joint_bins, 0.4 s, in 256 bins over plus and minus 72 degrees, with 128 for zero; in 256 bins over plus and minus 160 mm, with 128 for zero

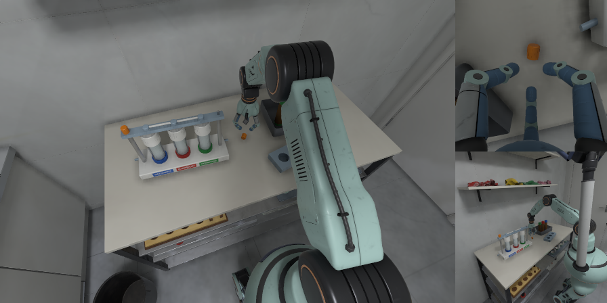R joints 9 53 73 1 48 -41, 599 -96 64, 0 0 -100, 85 53 0, 40, tips 0 -28 147, 25 14 147, -24 14 147. Torso joints 305. Base. Head -19 55. Camera 38 186 747, 54 -19 -82, -33 -95 0

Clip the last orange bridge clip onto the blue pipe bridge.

127 125 135 128 124 199 76 128 128 128 128 128 128 128 128 128 128 128 128 128 128 128
